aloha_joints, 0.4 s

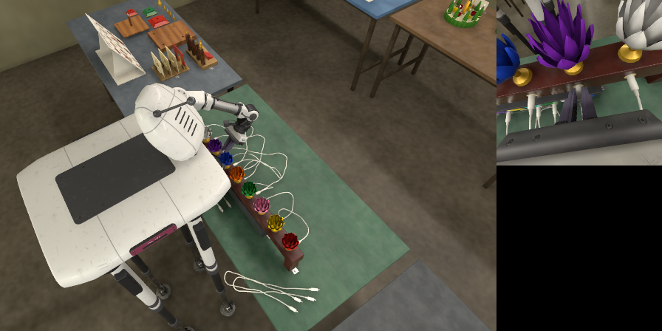R joints -82 112 116 113 -117 -99 -18, 464 249 935, -68 1 -73, 1 100 0, 10. Torso joints 681. Base. Camera -5 -652 2248, 32 47 -82, 82 -58 -2
[-1.439, 1.954, 2.029, 1.980, -2.039, -1.725, -0.323, 0.09, 0.681, 0.000, 0.000, 0.000]

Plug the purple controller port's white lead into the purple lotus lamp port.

[-1.435, 1.951, 2.031, 1.972, -2.039, -1.729, -0.320, 0.26, 0.681, 0.000, 0.000, 0.000]
